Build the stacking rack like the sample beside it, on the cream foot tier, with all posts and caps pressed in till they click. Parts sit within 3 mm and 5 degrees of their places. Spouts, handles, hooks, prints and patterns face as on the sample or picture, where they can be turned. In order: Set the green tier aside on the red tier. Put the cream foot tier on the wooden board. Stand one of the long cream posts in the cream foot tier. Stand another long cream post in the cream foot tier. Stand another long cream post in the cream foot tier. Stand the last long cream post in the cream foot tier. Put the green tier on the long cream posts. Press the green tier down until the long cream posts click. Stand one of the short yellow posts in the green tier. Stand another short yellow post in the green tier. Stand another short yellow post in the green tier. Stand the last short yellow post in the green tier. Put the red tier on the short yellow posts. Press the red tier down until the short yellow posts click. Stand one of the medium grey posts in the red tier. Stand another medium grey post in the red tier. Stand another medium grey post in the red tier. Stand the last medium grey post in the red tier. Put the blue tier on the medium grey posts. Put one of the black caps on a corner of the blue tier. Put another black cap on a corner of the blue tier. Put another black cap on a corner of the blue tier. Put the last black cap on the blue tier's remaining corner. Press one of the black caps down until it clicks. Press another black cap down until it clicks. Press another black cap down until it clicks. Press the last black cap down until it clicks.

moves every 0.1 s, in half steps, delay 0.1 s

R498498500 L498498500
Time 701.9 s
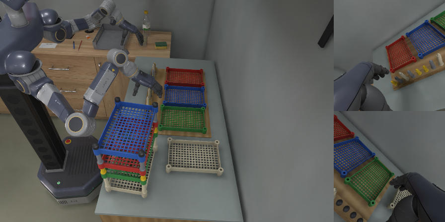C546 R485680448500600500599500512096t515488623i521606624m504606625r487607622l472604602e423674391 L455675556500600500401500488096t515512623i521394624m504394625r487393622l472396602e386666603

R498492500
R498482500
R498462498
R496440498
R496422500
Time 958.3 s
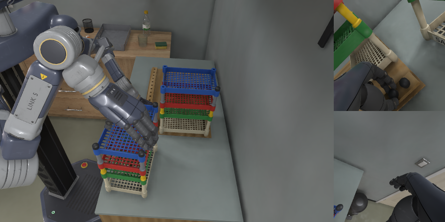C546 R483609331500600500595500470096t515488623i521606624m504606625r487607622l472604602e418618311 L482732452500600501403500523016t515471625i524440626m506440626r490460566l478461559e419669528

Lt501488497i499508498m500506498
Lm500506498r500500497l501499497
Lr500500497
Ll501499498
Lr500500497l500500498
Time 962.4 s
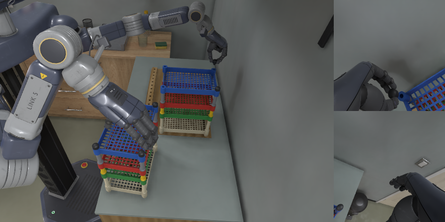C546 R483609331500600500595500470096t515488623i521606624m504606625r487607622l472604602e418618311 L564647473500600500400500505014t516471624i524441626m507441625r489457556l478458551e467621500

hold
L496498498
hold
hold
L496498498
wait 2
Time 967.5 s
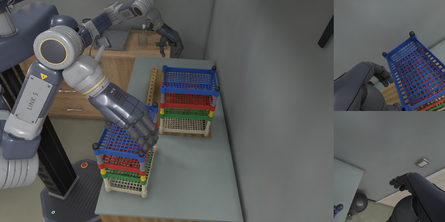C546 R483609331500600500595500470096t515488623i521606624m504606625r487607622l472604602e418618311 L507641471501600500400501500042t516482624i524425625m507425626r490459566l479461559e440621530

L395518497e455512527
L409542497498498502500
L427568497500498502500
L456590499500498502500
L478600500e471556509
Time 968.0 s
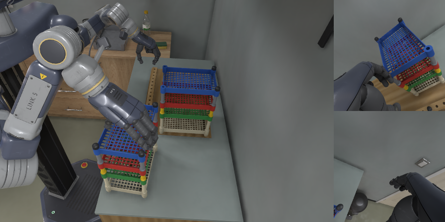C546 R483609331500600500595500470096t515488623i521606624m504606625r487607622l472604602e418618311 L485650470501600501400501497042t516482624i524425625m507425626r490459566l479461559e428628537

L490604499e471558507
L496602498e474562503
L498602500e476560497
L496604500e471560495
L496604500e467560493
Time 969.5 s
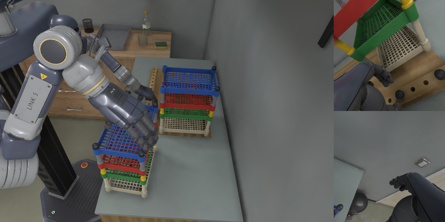C546 R483609331500600500595500470096t515488623i521606624m504606625r487607622l472604602e418618311 L482724470500600500400500497042t516482624i524425625m507425626r490459566l479461559e407666532

L498498500
hold
hold
hold
L498498502
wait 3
L500508498t499495500i500504500m500506500
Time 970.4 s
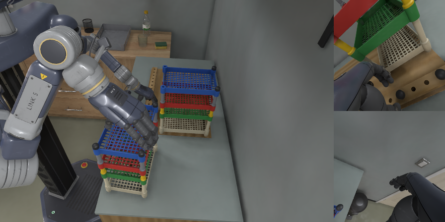C546 R483609331500600500595500470096t515488623i521606624m504606625r487607622l472604602e418618311 L482723471500600500400500497042t516482624i524425625m507425626r490459566l479461559e407666532

L500518496
L499526494t500495500i500504500m500506500
L500530496t500496500i500504500m500506500
L498528498t500496500i500504500m500506500e508502499
L498518500t500496500i500504501m500506500e512492503
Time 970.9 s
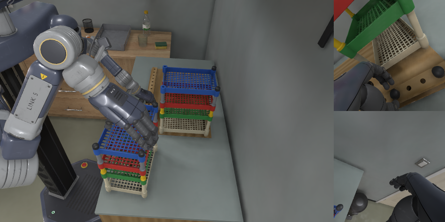C546 R483609331500600500595500470096t515488623i521606624m504606625r487607622l472604602e418618311 L482730470500600500400500497029t515476624i523430625m506433626r490459566l479461559e407668531

L498508502t500496500i500504501m500506500
L498502500t500495500i500505500m500506500
Lt500495500i500507500m500506500
Lt500500499i500507500m500501500
Lt500501500i500506500
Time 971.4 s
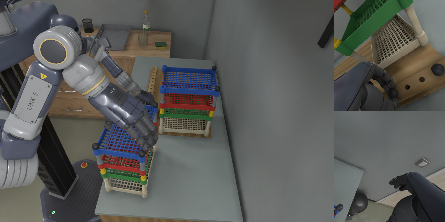C546 R483609331500600500595500470096t515488623i521606624m504606625r487607622l472604602e418618311 L483732470500600500400500497017t515471625i524438626m507440626r490459566l479461559e408667531

Lt500496499i500502499m500503498
Lt501491499i499503499m500506498r500500499
L496500500t501487497i499506497m499507497r500500497l500500497
Lt501487496i499507497m499508497
Lt501488497r500500497l501500497
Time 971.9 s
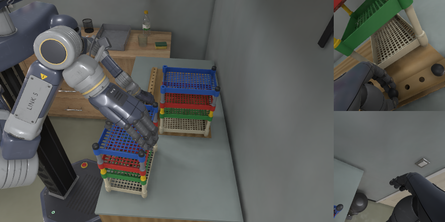C546 R483609331500600500595500470096t515488623i521606624m504606625r487607622l472604602e418618311 L482732470500600500400500497015t515470625i524440626m506441626r490459564l479461557e408667531

L498496500t500492498i499505499m500506498r500500497l501499498
L498486500l501499498
L498468500r500500497l500500498
L498440500l500500498
L498416500r500499497l500500498
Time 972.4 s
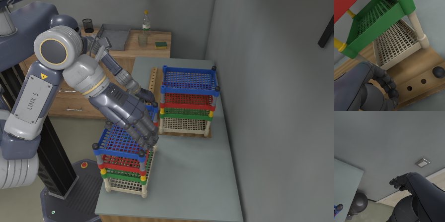C546 R483609331500600500595500470096t515488623i521606624m504606625r487607622l472604602e418618311 L482727470500600500400500497015t515470625i524440626m506441626r490460560l479460554e408666532

L498402498e528456517
L498394498
L498392500t501489497i499505498r500499498l500499499
L498392500t501488497i499506498m500507497e531448511
L498392500t501487497r500499499l500499499e533442511
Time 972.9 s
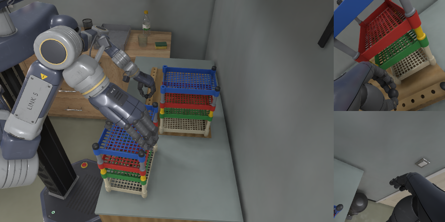C546 R483609331500600500595500470096t515488623i521606624m504606625r487607622l472604602e418618311 L482702470500600500400500497015t515470625i524440626m506441626r490458557l478459552e414655536

L498392498r500499499e535440506
L500394496m499507497e536442502
L503396492t501487496e540438498
L513402474500502500500
L525414453500504500500
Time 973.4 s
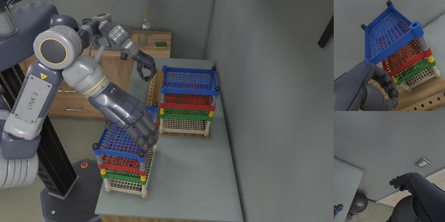C546 R483609331500600500595500470096t515488623i521606624m504606625r487607622l472604602e418618311 L483672469500600501400500497014t515470625i524440626m506441626r490457556l478458551e423638538

L537430434498506500500
L544442421498506500500t501489497i499505498m500506497e595446442
L546446419500506500500t501491498i499504499e586444437
L544448419500506500500e577450430
L541454425500506500500m500505498e569472428
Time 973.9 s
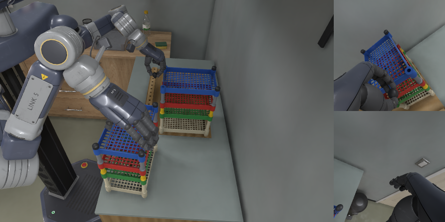C546 R484610331500600500595500470096t515488623i521606624m504606625r487607622l472604602e418618311 L495652449500600500400500502015t515470625i524440626m507441626r490457556l478458551e447623525

L536466436500506498500e556488436
L524488457
L512506479
L503508494
hold
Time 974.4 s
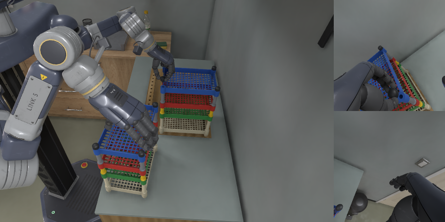C546 R483609331500600500595500470096t515488623i521606624m504606625r487607622l472604602e418618311 L503647436500600501400500506015t515471625i524440626m507441626r490457556l478458551e459618512

hold
hold
L498512502
L500524504
L500530504
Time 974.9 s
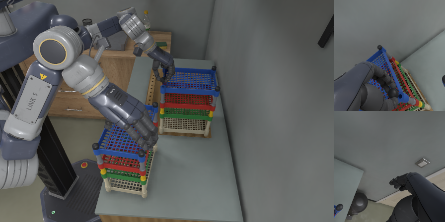C546 R483609331500600500595500470096t515488623i521606624m504606625r487607622l472604602e418618311 L503650437500600500400500506015t515471625i524440626m507441626r490457556l478458551e459619512

L498530502
L498524502
L498518500
L498510500
hold
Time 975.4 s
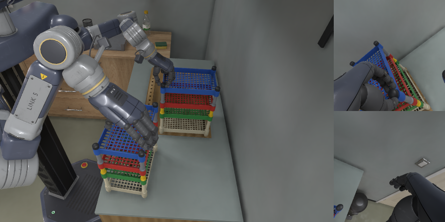C546 R483609331500600500595500470096t515488623i521606624m504606625r487607622l472604602e418618311 L503656437500600500400500506015t515471625i524440626m507441626r490457556l478458551e459624513

hold
Lt500492498i499503499m499504498
Lt500497500i500501500m500501500
Lt500501500i500499500m500499500
Lt500502500i500498500m500498500
Lt500503500i500497500m500497500
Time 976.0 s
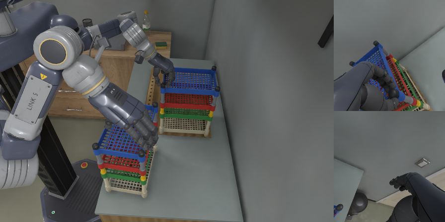C546 R483609331500600500595500470096t515488623i521606624m504606625r487607622l472604602e418618311 L503656437500600500400500506017t515472625i524439626m507440626r490457556l478458551e459624513

Lt500504500i500496500m500496500
Lt500510500i500488500m500487500r500500503l500500503
Li500488499m500487499r500501504l500501503
Lt500505499r500502507l501502506
Li500496500r500501504l500501503
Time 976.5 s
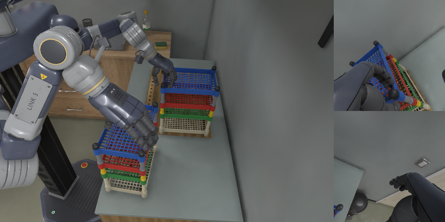C546 R483609331500600500595500470096t515488623i521606624m504606625r487607622l472604602e418618311 L503657437500600500400500506040t515481625i524427625m507427625r490458559l478459554e459624513

Lr500499503l500500503
Lr500500502l500500502
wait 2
Lr500501501l501500501
Lr500501502
hold
L496494500l500501501
L496488500
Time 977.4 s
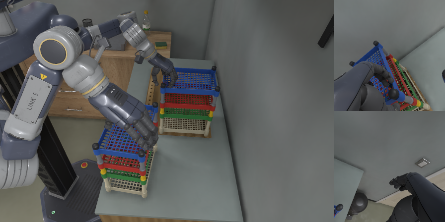C546 R483609331500600500595500470096t515488623i521606624m504606625r487607622l472604602e418618311 L503657437500600500400500506042t515482624i524424626m507424625r490460566l479460559e459624513

L498478500e502486496
L496470500e501480494
L486468501e498480500
L478470504500504500500
L479478506500512500500
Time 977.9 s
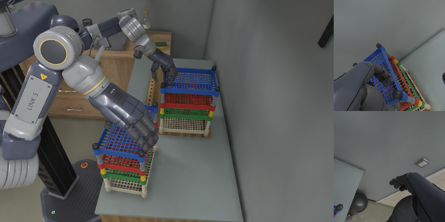C546 R483609331500600500595500470096t515488623i521606624m504606625r487607622l472604602e418618311 L502651437500600500400500506042t515482624i524424626m507424625r490460566l479461560e459620513

L479490506500520500500
L467496509500528500500
L453494513500534500500
L445494516500536500500
L443494516500536502500
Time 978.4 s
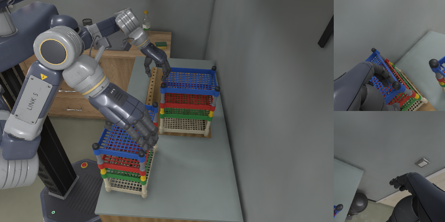C546 R484609331500600500595500470096t515488623i521606624m504606625r487607622l472604602e418618311 L494647439501600500404500527042t515482624i524424626m507424625r490460566l479461560e454623519

L447500514500534502500e471528529
L455508511500530500500e472530525
L469520507500520500500e481532514
L480534504498510502500e483534512
L490560503500504502500e483544510
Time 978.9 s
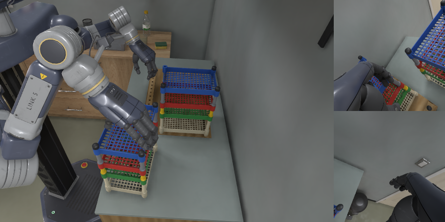C546 R483609331500600500595500470096t515488623i521606624m504606625r487607622l472604602e418618311 L482648442501600500415501552042t515482624i524424626m507424625r490460566l479461560e446632526

L496584502e479556508
L498598500e473564509
L498604500e467570507
L496604500e462568506
L496604500e460564500
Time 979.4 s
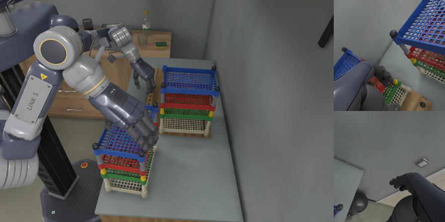C546 R483609331500600500595500470096t515488623i521606624m504606625r487607622l472604602e418618311 L481669443499600500416499555042t515482624i524424626m507424625r490460566l479461560e439648529

L498606500e458562498
L498606500e457558494
L498604500e457554492
L498604500e461548490
L498600500e463544490
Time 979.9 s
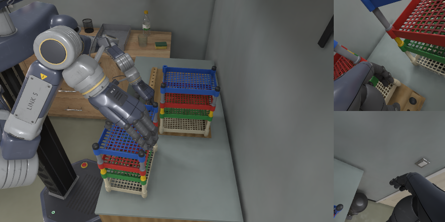C546 R483609331500600500595500470096t515488623i521606624m504606625r487607622l472604602e418618311 L481702443499600500416499555042t515482624i524424626m507424625r490460566l479461560e427664528

L496588500e469536489
L496562500e481522492
L498538500
L500518500
L498504500
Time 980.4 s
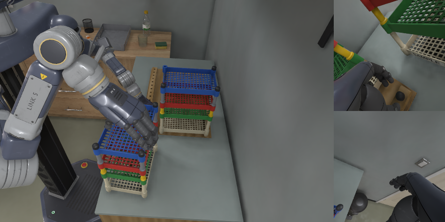C546 R483609331500600500595500470096t515488623i521606624m504606625r487607622l472604602e418618311 L481722443500600500416500555042t515482624i524424626m507424625r490460566l479461560e419672526

hold
hold
L498506502t500497500i500505499m500504500
L498516502t500496500i500506499m500505500
L498526502i500505500
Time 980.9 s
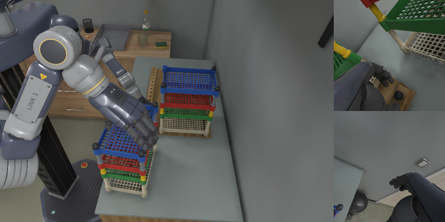C546 R483609331500600500595500470096t515488623i521606624m504606625r487607622l472604602e418618311 L481725443500600500416500555039t515480624i524427625m507426625r490460566l479461560e419673525

L498530502t500497500i500504500m500505500
L500526502t500497500i500503500m500505500
L498520500t500497500i500504500m500505500
Lt500497500i500504500m500505500
Lt500497500i500504500m500505500
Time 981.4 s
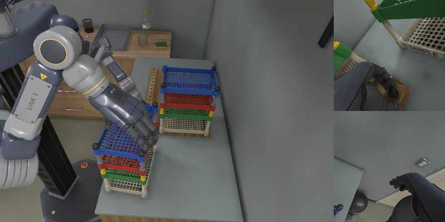C546 R483609331500600500595500470096t515488623i521606624m504606625r487607622l472604602e418618311 L481732443500600500416500554027t515476624i524433625m507434625r490460566l479461560e417675524

Lt500497500i500504500m500505500
Lt500497500i500504500m500505500
Lt500496500i500504500m500502500
Lt500496500i500505500m500499500
Lt500496500i500499500
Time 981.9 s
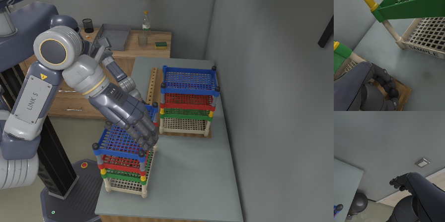C546 R483609331500600500595500470096t515488623i521606624m504606625r487607622l472604602e418618311 L481731443500600500416500554018t515471624i524438625m507439626r490460566l479461560e417675524

Lt500498499i499502499m499504499
Lt501494498i499504498m499506498r500500497l501500498
L498500500i499506498
Lt501493499r500500497l501500497
Li499505499r500500497l501500497
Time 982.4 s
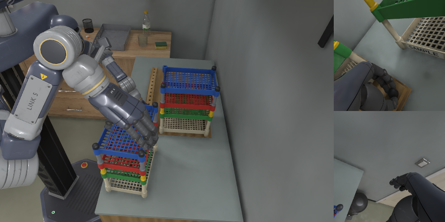C546 R483609331500600500595500470096t515488623i521606624m504606625r487607622l472604602e418618311 L481732443500600500416500554015t515470624i524439625m506440625r490460564l479461558e417675524

Lr500500497
Lt500493498r500500497l500500498
Lr500500497l500500498
L498502500t500492498l500500498
Lr500499497l500499498
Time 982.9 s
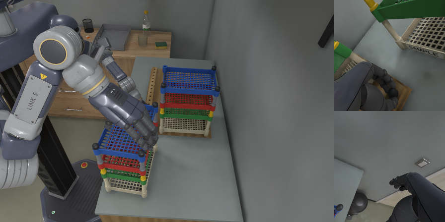C546 R483609331500600500595500470096t515488623i521606624m504606625r487607622l472604602e418618311 L481732443500600500416500554015t515470624i524439625m506440625r491460559l479461554e417675524

Lt501492498i499505498l500499498
L496492500t501490497i499506498m500505498
L496480500r499499499l500499499
L498456500
L498426500r499498499l500499499
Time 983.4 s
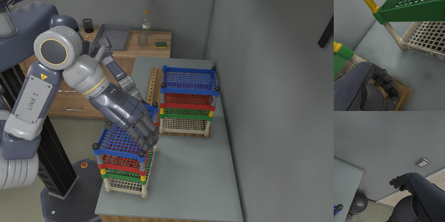C546 R484610331500600500595500470096t515488623i521606624m504606625r487607622l472604602e418618311 L481729443500600500416499554015t515469624i524439625m506440625r490459557l479460552e417675525

L498406500
L498396500
L498392498e545454511
L498392498e548448513
L498392500e547448507
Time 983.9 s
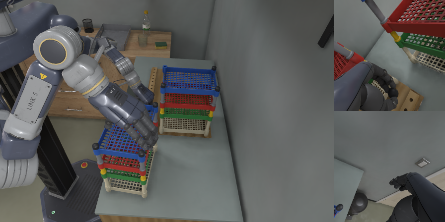C546 R483609331500600500595500470096t515488623i521606624m504606625r487607622l472604602e418618311 L481702443500600500416500555015t515469624i524439625m506440625r490458556l478459551e425666528

L498392500e547446505
L498392500e547440503
L500392502e544434499
L510398515500494500500e530438503
L524408536500484500500e513448509
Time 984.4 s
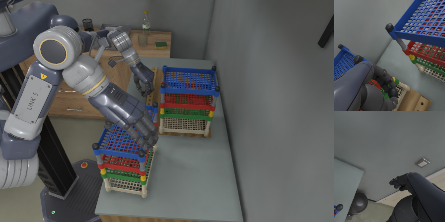C546 R483609331500600500595500470096t515488623i521606624m504606625r487607622l472604602e418618311 L481672444500600500416500554015t515469624i524439625m506440625r490458556l478459551e437649529

L538422554498474500500e499452508
L549438569500468500500
L554448577500464500500
L556450577500464500500
L549454569500466500500e495466507
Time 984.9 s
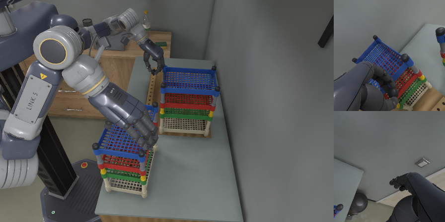C546 R483609331500600500595500470096t515488623i521606624m504606625r487607622l472604602e418618311 L492655459500600500405500532015t515469624i524439625m506440625r490458556l478459551e437637532

L540462556502468498500e498468504
L528472541502476498500e502476500
L519484528500484500500e502482500
L514496523500490500500
L512508517
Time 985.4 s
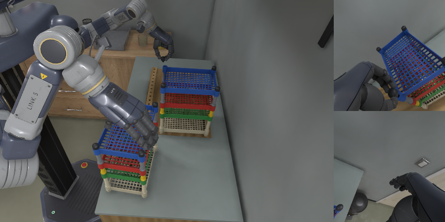C546 R483609331500600500595500470096t515488623i521606624m504606625r487607622l472604602e418618311 L502646473500600500400500507015t515469624i524439625m506440625r490458556l478459551e436630533

L507510511
L501506506502500498500
hold
hold
hold
